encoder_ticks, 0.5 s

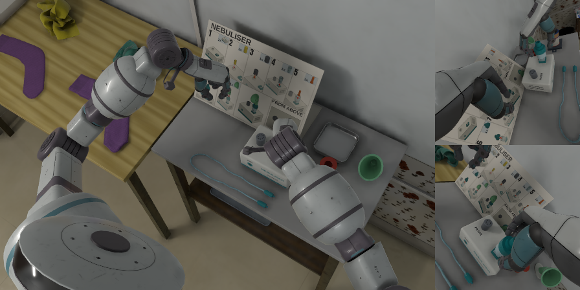R joints 89 21 -76 106 44 -75 43, 669 154 948, 0 -3 -100, 79 61 -2, 59, tips 21 18 153, 30 97 155, 6 97 155. L joints 40 51 4 112 70 -87 -14, 636 410 1008, 0 -1 -100, -82 57 0, 5, tips 21 -40 153, 24 -76 155, 9 -54 93. Torso joints 479. Base. Camera 170 -289 2220, 26 41 -88, 74 -66 -9
3057,2286,1186,3252,2550,1196,2539,59,21,18,153,30,97,155,6,97,155,2499,2626,2089,3328,2840,1063,1886,5,21,-40,153,24,-76,155,9,-54,93,479,0,0,2048

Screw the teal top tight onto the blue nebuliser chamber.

3084,2297,1199,3119,2975,1326,1837,59,21,18,153,30,98,154,6,98,155,2499,2626,2088,3327,2839,1063,1886,5,21,-40,153,23,-76,155,9,-54,93,480,0,0,2048
